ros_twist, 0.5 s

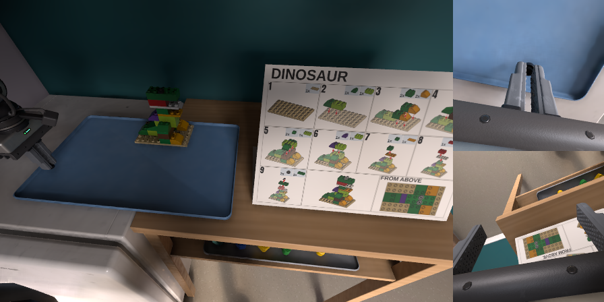R 267 -302 233, 0 0 -100, 0 100 0, 110. L 334 551 35, 0 0 -100, -99 -16 0, 8. Base. Head 15 46. Camera 118 21 433, 67 18 -72, 26 -97 0

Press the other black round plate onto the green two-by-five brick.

right_twist: {linear: {x: 0.000, y: 0.000, z: 0.000}, angular: {x: 0.00, y: 0.00, z: 0.00}}
right_gripper: {position: 0.110}
left_twist: {linear: {x: 0.130, y: -0.144, z: 0.143}, angular: {x: 0.00, y: 0.01, z: 0.91}}
left_gripper: {position: 0.000}
cmd_vel: {linear: {x: 0.000, y: 0.000}, angular: {z: 0.000}}
head: {pan: 0.00, tilt: 0.00}
